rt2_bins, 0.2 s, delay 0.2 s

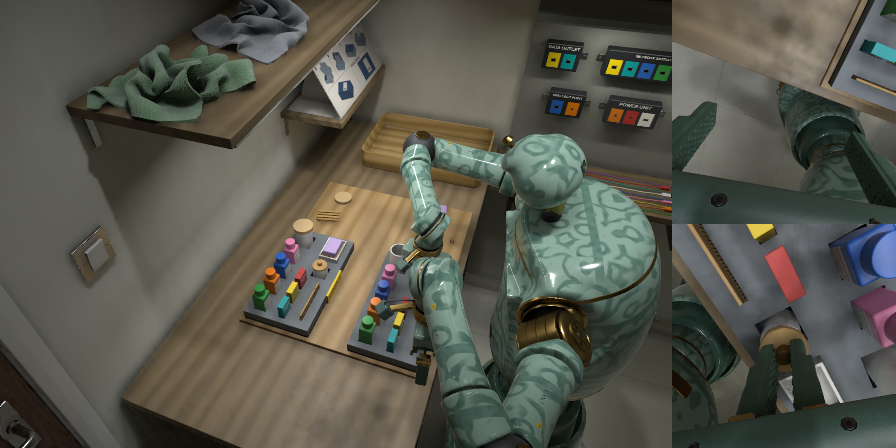R 346 -15 107, 1 0 -100, 92 -38 1, 13. L 318 266 230, 0 0 -100, 0 -100 0, 110. Base. Camera 328 828 1058, 20 -72 -67, -97 -25 -3

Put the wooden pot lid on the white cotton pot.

0 128 128 127 128 128 128 234 128 128 128 128 128 128 0 128 128 128
